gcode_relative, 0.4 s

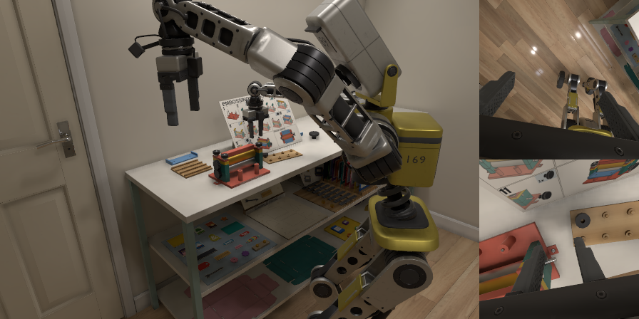R 471 -471 131, 0 0 -100, -68 -73 0, 39. L 458 316 442, 0 0 -100, 0 -100 0, 110. Base. Camera 157 985 622, 24 -89 -38, -97 -25 -5

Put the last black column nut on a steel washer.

T1 G91 G1 X-11.4 Y-38.8 Z-48.5 A-0.5 B0.0 C9.6 S38.8
